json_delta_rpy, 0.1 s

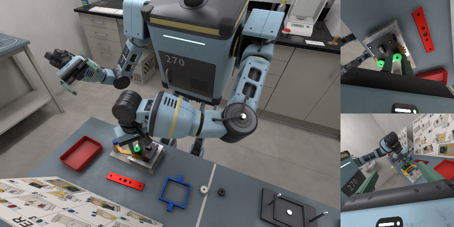R 401 -288 231, 25 97 -7, 88 -26 -40, 110. L 479 -9 75, 0 -1 -100, 83 -56 0, 22. Base. Camera 750 276 618, -63 -34 -70, -48 88 1

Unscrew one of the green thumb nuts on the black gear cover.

{"left": {"position": {"x": 0.1, "y": 0.0, "z": -0.5}, "rotation": {"roll": 0.0, "pitch": 0.0, "yaw": 11.8}, "grip": 0.00}}
